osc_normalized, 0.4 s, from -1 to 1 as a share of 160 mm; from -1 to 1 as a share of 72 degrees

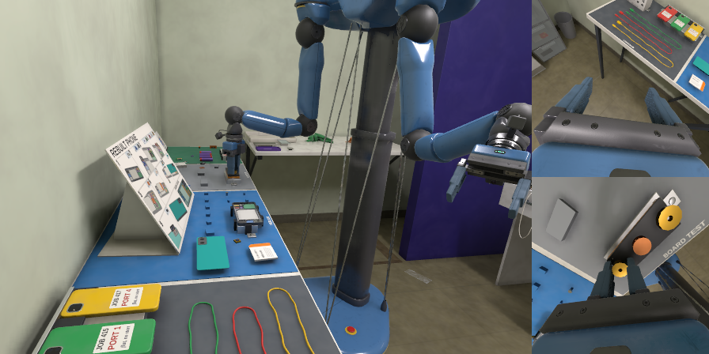R 362 -325 53, 0 0 -100, -94 -34 0, 26. L 441 576 223, 76 5 -64, 7 -100 0, 94. Base. Camera 1156 746 438, -64 -71 -29, -75 66 4

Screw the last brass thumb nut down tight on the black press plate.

[0.002, 0.001, 0.005, 0.000, 0.000, -0.236, 1.00, 0.000, 0.000, 0.000, 0.000, 0.000, 0.000, -1.00, 0.000, 0.000, 0.000]
